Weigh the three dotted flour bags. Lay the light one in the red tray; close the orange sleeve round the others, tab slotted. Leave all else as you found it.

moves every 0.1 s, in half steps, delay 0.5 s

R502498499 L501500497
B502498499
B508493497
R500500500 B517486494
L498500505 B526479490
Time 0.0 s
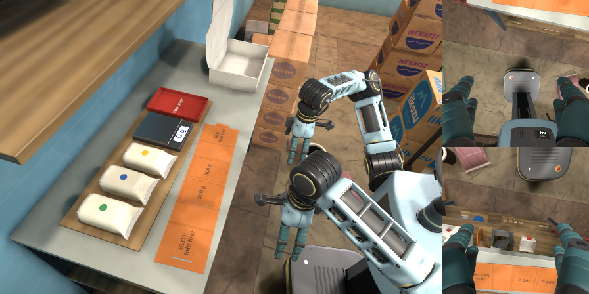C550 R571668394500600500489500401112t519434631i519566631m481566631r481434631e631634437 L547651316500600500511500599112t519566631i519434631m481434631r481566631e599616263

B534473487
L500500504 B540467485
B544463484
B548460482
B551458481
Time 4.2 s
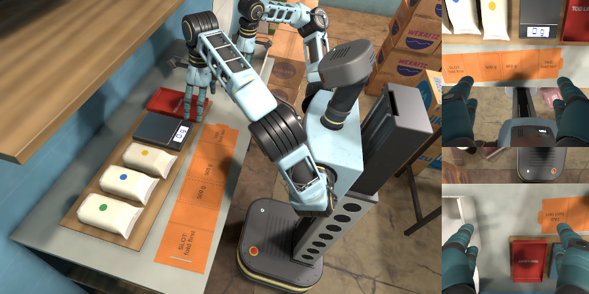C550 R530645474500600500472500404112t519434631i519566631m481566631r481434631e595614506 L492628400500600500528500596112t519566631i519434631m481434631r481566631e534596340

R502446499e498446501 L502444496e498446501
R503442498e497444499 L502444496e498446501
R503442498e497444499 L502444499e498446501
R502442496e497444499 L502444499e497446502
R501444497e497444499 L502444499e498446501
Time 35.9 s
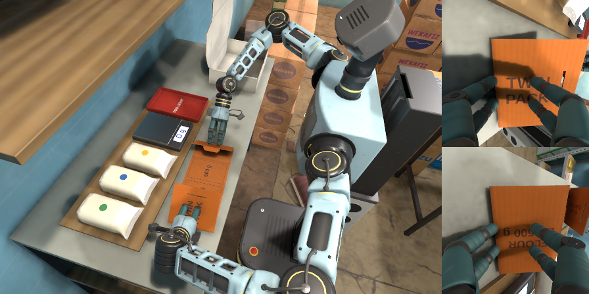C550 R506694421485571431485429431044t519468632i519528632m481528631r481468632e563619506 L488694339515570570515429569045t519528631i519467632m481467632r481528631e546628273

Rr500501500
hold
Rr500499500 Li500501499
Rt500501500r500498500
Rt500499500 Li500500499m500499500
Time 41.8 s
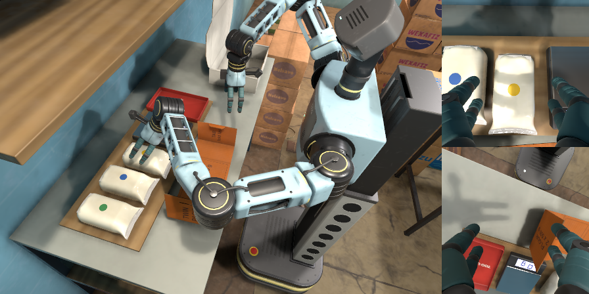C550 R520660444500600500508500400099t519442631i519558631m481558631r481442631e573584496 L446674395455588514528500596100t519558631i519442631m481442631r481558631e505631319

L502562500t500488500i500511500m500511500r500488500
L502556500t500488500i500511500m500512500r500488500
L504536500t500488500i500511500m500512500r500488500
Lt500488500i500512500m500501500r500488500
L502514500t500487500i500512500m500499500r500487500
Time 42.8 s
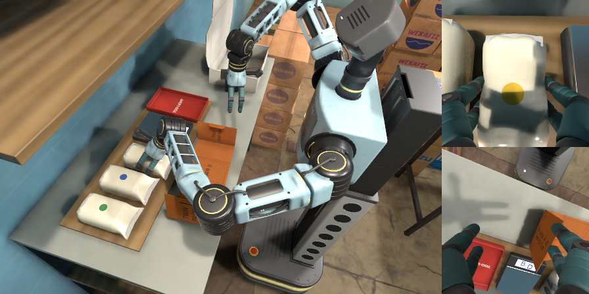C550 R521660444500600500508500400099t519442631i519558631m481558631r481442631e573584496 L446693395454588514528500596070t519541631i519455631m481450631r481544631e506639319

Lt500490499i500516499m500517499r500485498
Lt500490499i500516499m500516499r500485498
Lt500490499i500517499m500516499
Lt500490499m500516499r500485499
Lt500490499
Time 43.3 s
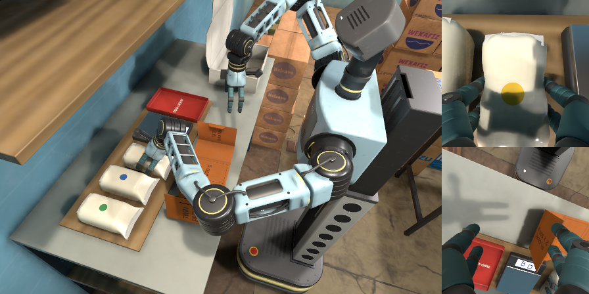C550 R520660444500600500508500400099t519442631i519558631m481558631r481442631e573584496 L446693395454588514528500596063t519538631i519458631m481456631r481539631e506639319

Li500516499m500516499
Lt500490499r500486498
Lr500486498
Li500516498
L502504500m500516499r500486498
L502492500
L502472500
L502448504r500486498
L501420512t500490499i500516498
L502416536
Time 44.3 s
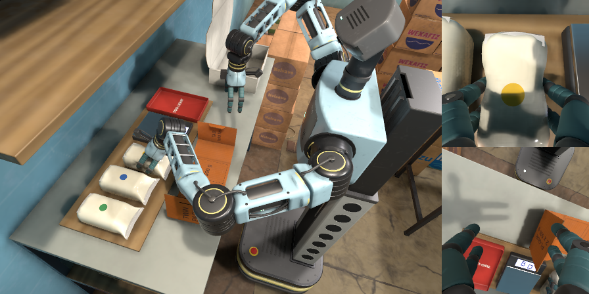C550 R520660444500600500508500400099t519442631i519558631m481558631r481442631e573584496 L446694395454588513528500596056t519534631i519462631m481460631r481535631e506639319

L505428570
L503452602
L501474624
L501488632
L503494634
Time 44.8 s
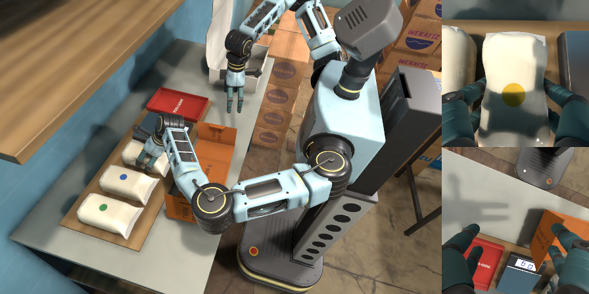C550 R520660444500600500508500400099t519442631i519558631m481558631r481442631e573584496 L446688395455588513528500596055t519534631i519462631m481460631r481535631e505637319

L505504626
L504516612
L502532582t500493499i500512499m500513499r500489499
L501540548t500506501i500500501m500500501r500502501
L501534518t500519501i500485501m500486501r500517501
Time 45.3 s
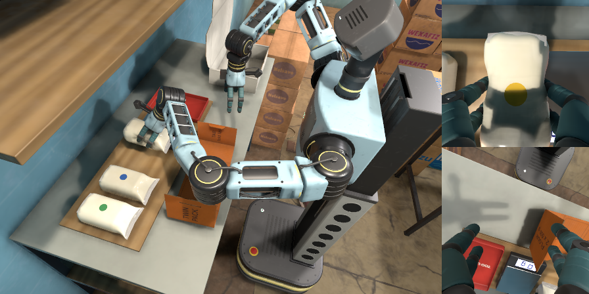C550 R520660444500600500508500400099t519442631i519558631m481558631r481442631e573584496 L446679415455588513528500596055t519534631i519462631m481461631r481535631e502633338

L502522502t500522500i500481500m500483500r500521500
Lt500519499i500482499m500484499r500519499
Lt500509499r500511499
Lt500502499i500496499m500496499r500504499
Li500501500m500500499
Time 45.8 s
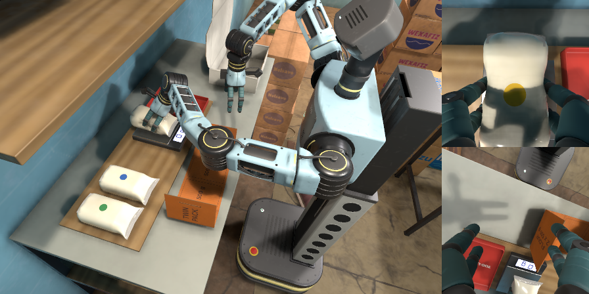C550 R520660444500600500508500400099t519442631i519558631m481558631r481442631e573584496 L446684436455589513528500596059t519536631i519461631m481459631r481537631e506633361

Lt500499500m500501500r500499500
Li500501500
hold
hold
hold
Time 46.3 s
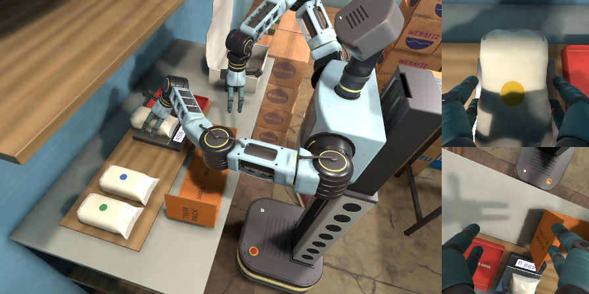C550 R520660444500600500508500400099t519442631i519558631m481558631r481442631e573584496 L446686437455588513528500596103t519559631i519440631m481441631r481559631e507635361

hold
hold
hold
hold
hold
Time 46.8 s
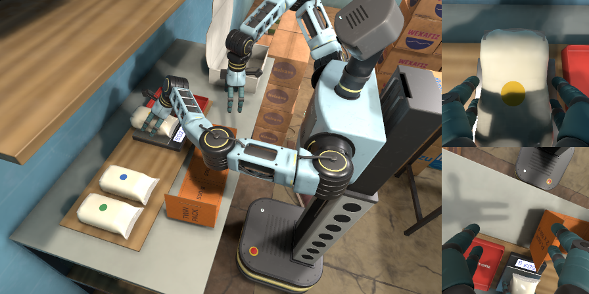C550 R520660444500600500508500400099t519442631i519558631m481558631r481442631e573584496 L446686437455588513528500596100t519558631i519442631m481442631r481558631e507635361

hold
L502496498
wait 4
Lt500488500i500512500m500512500r500488500
hold
Lt500488500i500511500m500512500r500488500
Lt500488500i500511500m500512500r500488500
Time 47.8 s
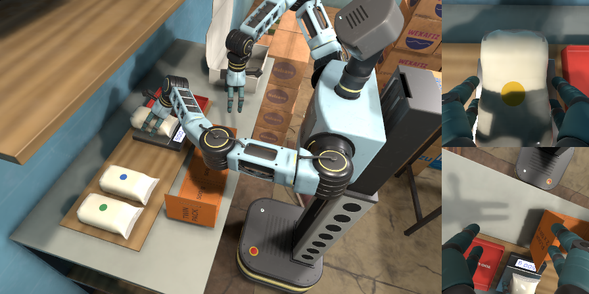C550 R520660444500600500508500400099t519442631i519558631m481558631r481442631e573584496 L446686437455588513528500596100t519558631i519442631m481442631r481558631e507635361

Lt500488500i500511500m500512500r500488500
Lt500488500i500511500m500512500r500488500
Lt500488500i500511500m500507500r500488500
Lt500501500i500501500m500499500r500488500
Lt500497500i500505500m500506500r500495500
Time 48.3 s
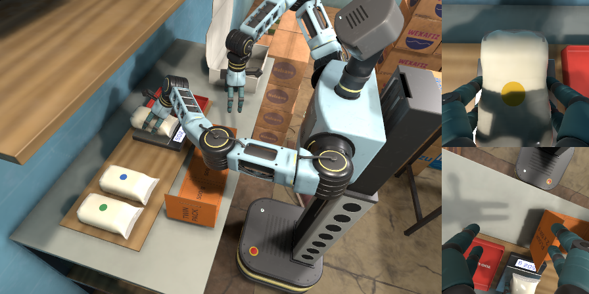C550 R520660444500600500508500400099t519442631i519558631m481558631r481442631e573584496 L446686437455588513528500596076t519545631i519453631m481453631r481546631e507635361

Lt500493499i500511499m500513500r500491499
Lt500489499i500517499m500519499r500486498
hold
Lt500490498i500515498m500517498r500486498
Lt500490498i500515498r500485498
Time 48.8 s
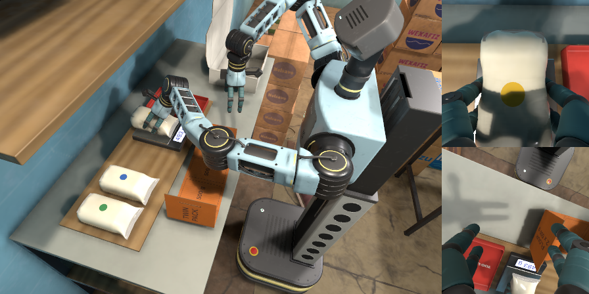C550 R520660444500600500508500400099t519442631i519558631m481558631r481442631e573584496 L446686437455588514528500596066t519539631i519457631m481455631r481538632e507635361

Lm500516498
L504498498t500490499i500515498m500516498r500485498
hold
Lr500485498
Li500515498m500516498
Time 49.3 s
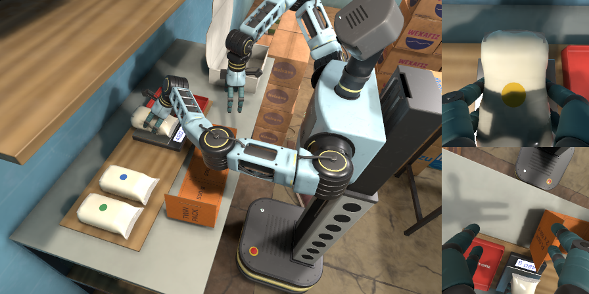C550 R520660444500600500508500400099t519442631i519558631m481558631r481442631e573584496 L446686436455588513528500596057t519535631i519462631m481460631r481536631e507635361

hold
hold
hold
hold
hold
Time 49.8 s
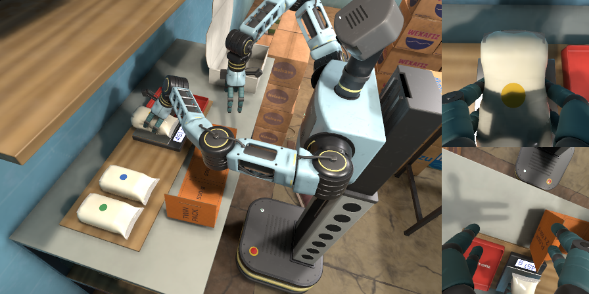C550 R520660444500600500508500400099t519442631i519558631m481558631r481442631e573584496 L446686437455588513528500596055t519533631i519462631m481461631r481535631e507635361

hold
hold
hold
hold
hold
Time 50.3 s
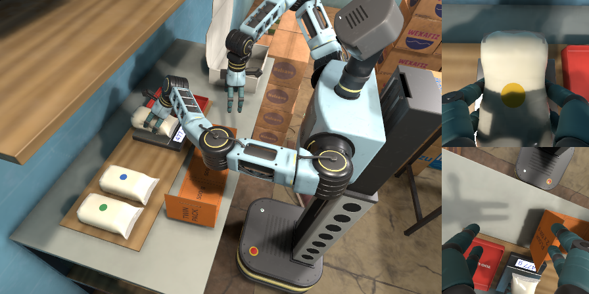C550 R520660444500600500508500400099t519442631i519558631m481558631r481442631e573584496 L446686437455588513528500596055t519533631i519462631m481461631r481535631e507635361

L505480486
L508466467
L513464431
L521472396
L531482370
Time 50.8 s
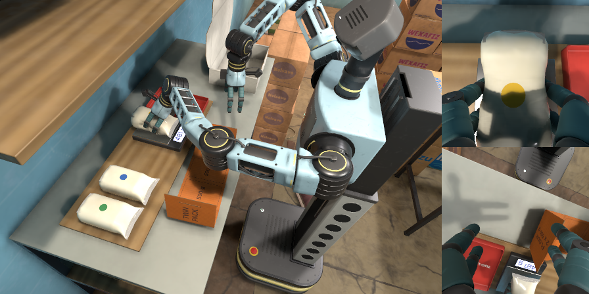C550 R520660444500600500508500400099t519442631i519558631m481558631r481442631e573584496 L446686437455588513528500596054t519533631i519463631m481461631r481535631e507635361

L541488361
L565492371498498498500
L589496392498496498500
L597496427
L593496456498496498500
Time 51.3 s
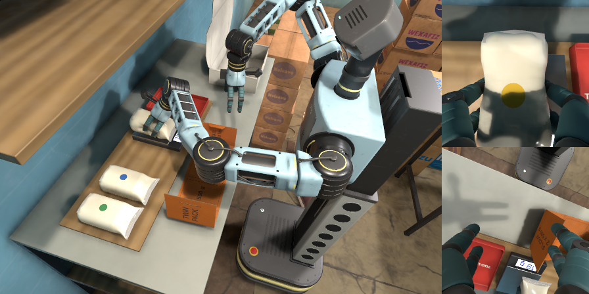C550 R520660444500600500508500400099t519442631i519558631m481558631r481442631e573584496 L448682426454588514528500596054t519533631i519463631m481461631r481535631e504633350

L585496476500496498500
L579498485
L579498489500496500500
L580498491
L580496493498496500500
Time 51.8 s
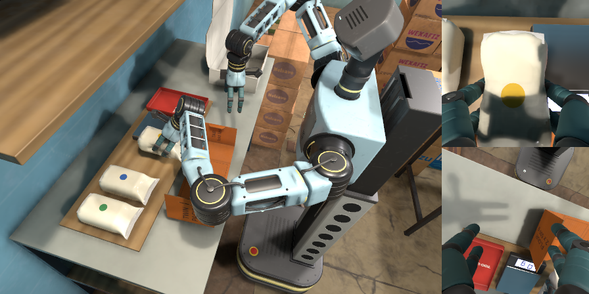C550 R520660444500600500508500400099t519442631i519558631m481558631r481442631e573584496 L462681403454588513527500596054t519533631i519463631m481461631r481535631e504634323

L582498492
L597502489500496498500i500515498
L611514488500496498500
L597540489500496498500
L570570493
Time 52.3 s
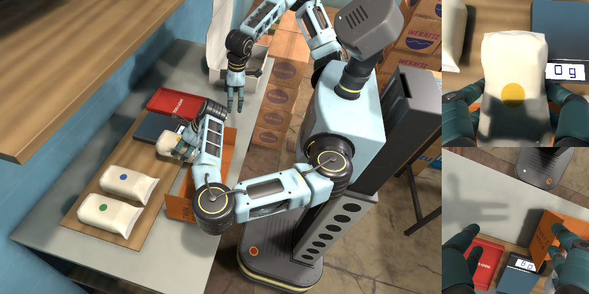C550 R520660444500600500508500400099t519442631i519558631m481558631r481442631e573584496 L478681400454588512525500597054t519533631i519463631m481461631r481535631e505635317

L538578495t500498500i500507500m500508500r500493500
L518568499t500511501i500493501m500494501r500508501
L508542497t500520500i500484500m500485500r500518500
Lt500519499i500484499m500485499r500517499
Lt500513499i500486499m500487500r500515499
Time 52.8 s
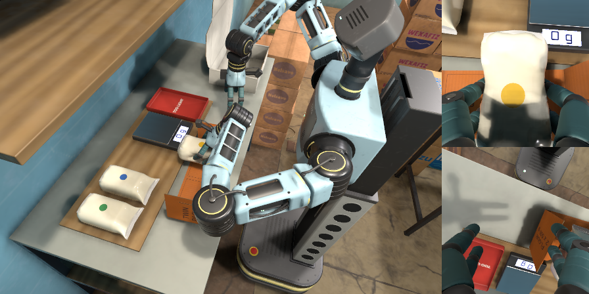C550 R520660444500600500508500400099t519442631i519558631m481558631r481442631e573584496 L496685398454588511522500598054t519533631i519463631m481462631r481535631e506637318

Lt500505500i500494500m500494500r500506500
Lt500501500i500499500m500499500r500501500
Lt500499500
hold
hold
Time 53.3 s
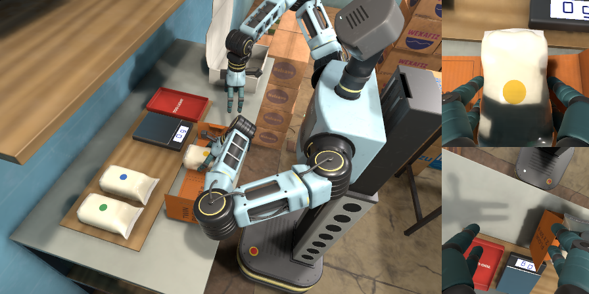C550 R520660444500600500508500400099t519442631i519558631m481558631r481442631e573584496 L500696398454588510522500598089t519553631i519448631m481448631r481552631e507643318

hold
hold
hold
hold
hold
L502500502
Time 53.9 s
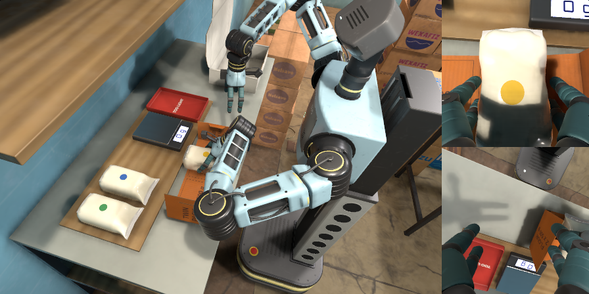C550 R520660444500600500508500400099t519442631i519558631m481558631r481442631e573584496 L500696398454588510522500598094t519555631i519445631m481445631r481555631e507643318

hold
hold
L500498500
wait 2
L502474500e496484502
L502448500e494474502
L502416500e490458501
L498398498
L481392489
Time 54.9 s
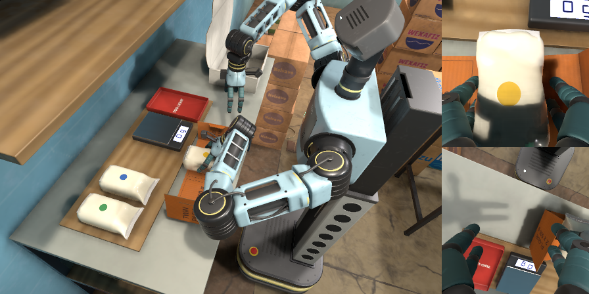C550 R520660444500600500508500400099t519442631i519558631m481558631r481442631e573584496 L499696398454588510522500598094t519555631i519445631m481445631r481555631e507643319

L459402481i500499500m500499500r500501500
L425434465500502500500
L399466453t500501500
L380490444500504502500r500501500
L370500439500504502500t500501500i500499500m500499500
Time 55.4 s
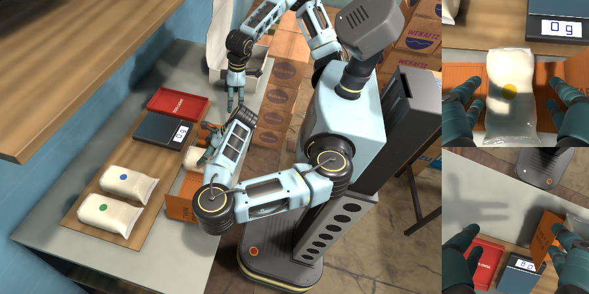C550 R520660444500600500508500400099t519442631i519558631m481558631r481442631e573584496 L499683398454588511522500598094t519555631i519445631m481445631r481555631e505637319

L368504439t500501500r500501500
L368504439500504502500t500501500i500499500m500499500r500501500
L369504439500504502500
L369504439t500501500i500499500m500499500r500501500
L369504439500504502500
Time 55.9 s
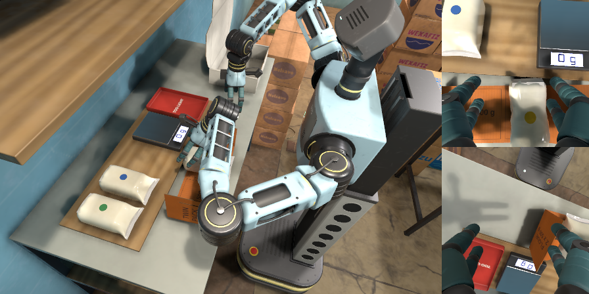C550 R520660444500600500508500400099t519442631i519558631m481558631r481442631e573584496 L481673391455588511523500597096t519556631i519444631m481444631r481556631e508631310

L372504441m500499500r500501500
L388504448
L411504458498502504500
L444502474
hold
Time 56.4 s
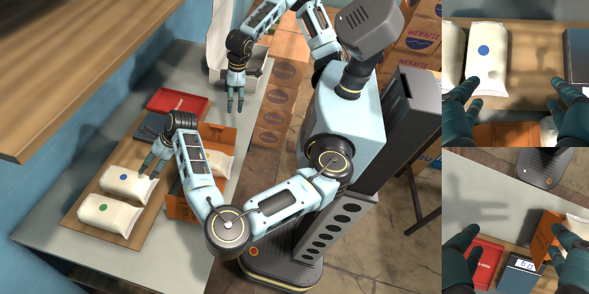C550 R520660444500600500508500400099t519442631i519558631m481558631r481442631e573584496 L454673378455589512526499597099t519557631i519443631m481443631r481557631e511631303

L492500497500500502500
hold
hold
hold
L502514500t500499500i500501500m500501500r500499500
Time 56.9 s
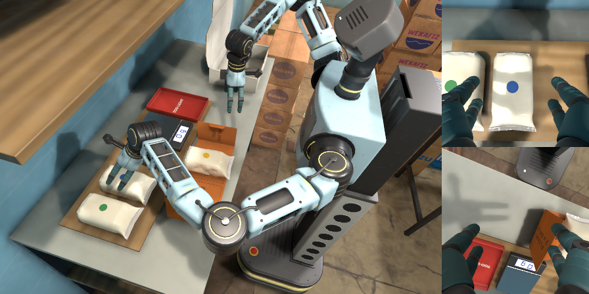C550 R520660444500600500508500400099t519442631i519558631m481558631r481442631e573584496 L434674370455588513528500596099t519558631i519442631m481442631r481558631e510631305

L502532500
L504550500
L504562498
L502566498
L502568498t500494500i500506500m500506500r500495500
L502562500t500488500i500512500m500512500r500489500
L502554500t500488500i500512500m500512500r500489500
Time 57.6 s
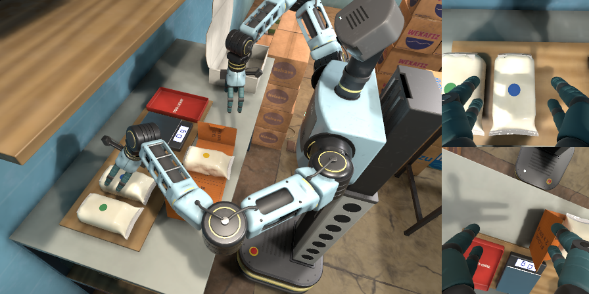C550 R520660444500600500508500400099t519442631i519558631m481558631r481442631e573584496 L434676369455588513528500596098t519557631i519443631m481442631r481557631e510632305

L504536500t500488500i500511500m500512500r500489500
Lt500488500i500512500m500512500r500489500
Lt500487500i500512500m500501500r500488500
Lt500501500i500512500r500488500
Lt500498500i500505500m500506500r500496500
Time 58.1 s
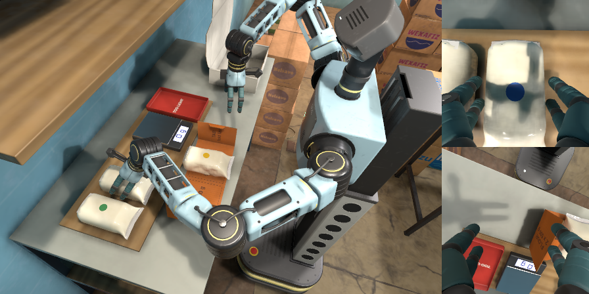C550 R520660444500600500508500400099t519442631i519558631m481558631r481442631e573584496 L434690369455588513528500596087t519551631i519448631m481448631r481553631e511637305

Lt500494500i500510500m500514501r500492500
Lt500488500i500515500m500519500r500487500
Li500516500r500486500
Lt500489499i500515499m500516499r500486499
Lt500489499i500515499m500515499r500486499
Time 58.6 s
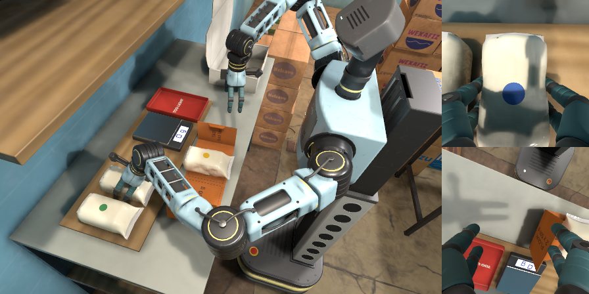C550 R520660444500600500508500400099t519442631i519558631m481558631r481442631e573584496 L434693369454588513528500596068t519541631i519456631m481451630r481543631e511638306

Lm500515499r500486499
Lt500489499i500515499m500515499r500486499
Lm500515499
Li500515498m500515498r500486498
Lt500490498i500515498m500515498
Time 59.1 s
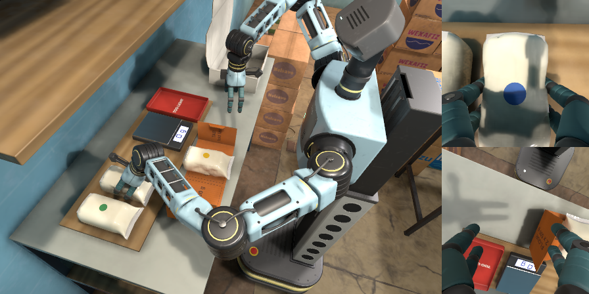C550 R520660444500600500508500400099t519442631i519558631m481558631r481442631e573584496 L434694369454588513528500596060t519537631i519461631m481460631r481539631e511638306

Li500515498m500515498
Lt500489499m500515499r500486499
L502504500i500515498m500516498
hold
Lr500486498
hold
L502502500
L502484500i500515498
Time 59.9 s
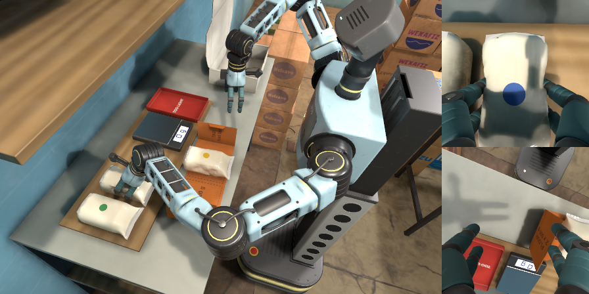C550 R520660444500600500508500400099t519442631i519558631m481558631r481442631e573584496 L434694369454588513528500596054t519534630i519463631m481462631r481536631e511639306

L502460502e496478500
L505432510
L508410524
L516418557
L520440591t500490498
L524468621
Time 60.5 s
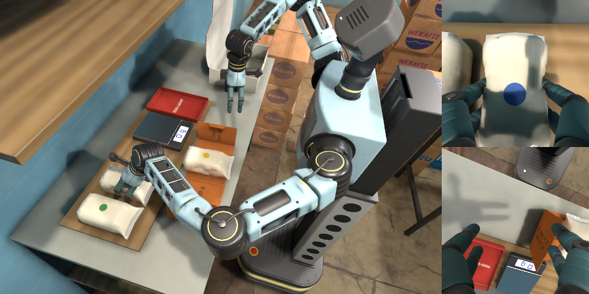C550 R520660444500600500508500400099t519442631i519558631m481558631r481442631e573584496 L434693369454588513528500596053t519533631i519464631m481463631r481536631e511638306

L525484635m500516498r500486498
L528492640t500491499i500516498
L530494640
L530494640
L530496640
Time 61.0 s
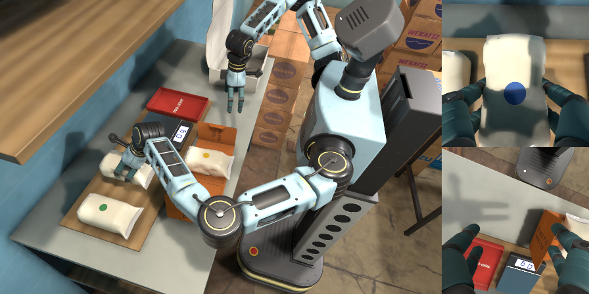C550 R520660444500600500508500400099t519442631i519558631m481558631r481442631e573584496 L435680379455588513528500596053t519532631i519464631m481463631r481536631e508633309

L530496640
L530498638
L527508626
L523522609i500515498
L517534573t500497500i500508500m500508500r500493500
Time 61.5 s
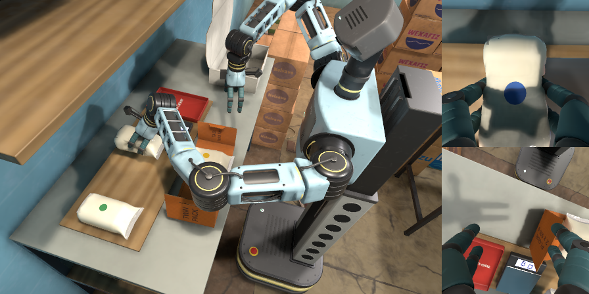C550 R520660444500600500508500400099t519442631i519558631m481558631r481442631e573584496 L440679407455588513527500596052t519532631i519464631m481463631r481536631e503633330

L511540537t500512502i500492502m500493502r500509502
L505532512t500523500i500481500m500481500r500520500
Lt500522499i500480499m500481499r500520499
Lt500516498i500483498m500483498r500515498
Lt500506499i500492499m500492499r500507499
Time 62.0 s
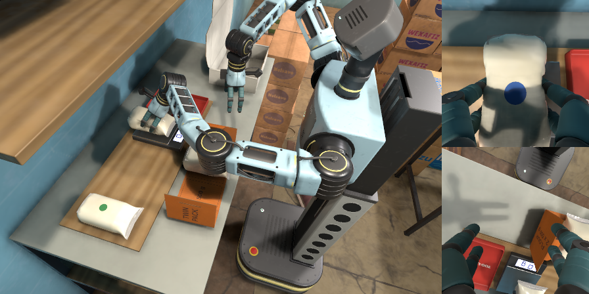C550 R520660444500600500508500400099t519442631i519558631m481558631r481442631e573584496 L445681433455588512527500596052t519533631i519464631m481463631r481536631e505632356

Lt500501500i500498500m500498500r500502500
Lt500499500i500501500m500501500
hold
Li500501500m500501500
hold
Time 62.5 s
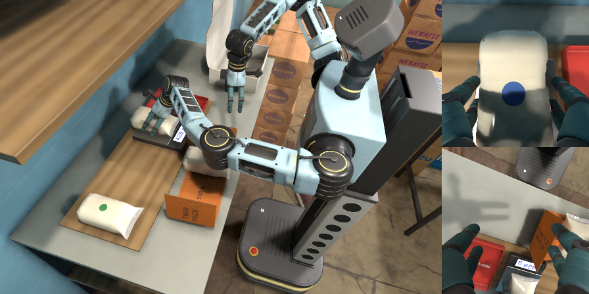C550 R520660444500600500508500400099t519442631i519558631m481558631r481442631e573584496 L446686437454588513528500596101t519559631i519441631m481442631r481558631e507635362

hold
hold
hold
hold
hold
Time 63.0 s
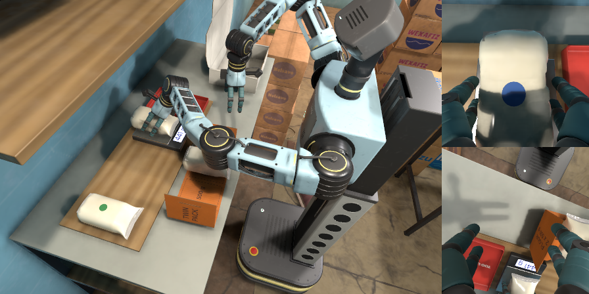C550 R520660444500600500508500400099t519442631i519558631m481558631r481442631e573584496 L446686437454588513528500596100t519558631i519442631m481442631r481558631e507635362

hold
L502498496
hold
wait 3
L504474498
L504448498
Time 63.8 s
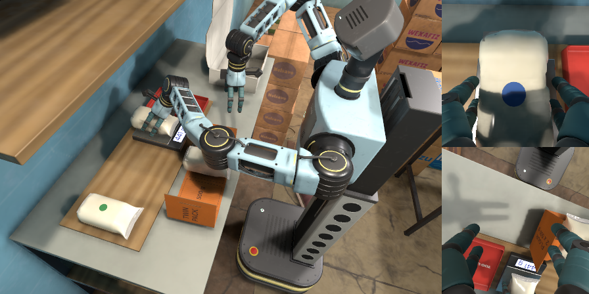C550 R520660444500600500508500400099t519442631i519558631m481558631r481442631e573584496 L446686437455588513528500596100t519558631i519442631m481442631r481558631e507635362

L502418496
L499404488
L493412458
R498500498 L487432425
R480502495500502504500 L478464391
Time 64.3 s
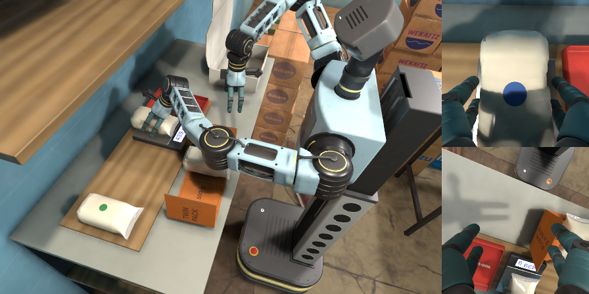C550 R520660444500600500508500400099t519442631i519558631m481558631r481442631e573584496 L446686436455588513528500596100t519558631i519442631m481442631r481558631e507634361

R457502491503506508500 L475488371
R427504489503510514500e462494467 L472504362
R401506487503514520500 L472510358
R385508486502516524500 L474512357
R377510486502518526500 L474512359
